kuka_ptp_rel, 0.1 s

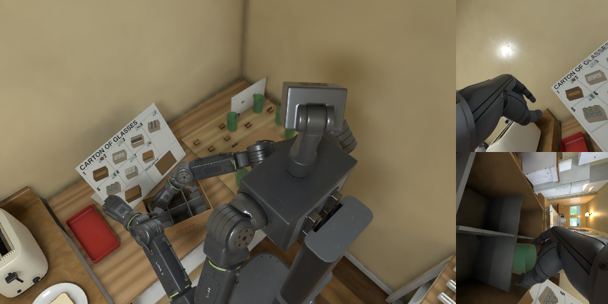R joints 41 -11 -68 53 64 -36 -91, 476 240 960, 53 30 -80, -49 87 0, 43, tips 13 1 105, 13 77 106, 5 36 62, -8 34 55, -18 33 50. L joints -22 31 16 129 -2 -33 37, 473 378 1157, 69 14 -71, -69 -15 -71, 9, tips 13 -24 104, 13 -55 105, 6 -37 62, -9 -34 56, -18 -33 50. Torso joints 933. Base. Camera -174 449 2173, 44 -40 -81, -67 -74 0

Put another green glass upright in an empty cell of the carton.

R: PTP_REL {A1 0.74, A2 1.21, A3 -0.67, A4 2.77, A5 -0.84, A6 -0.84, A7 2.79}
L: GRIP(8.7)
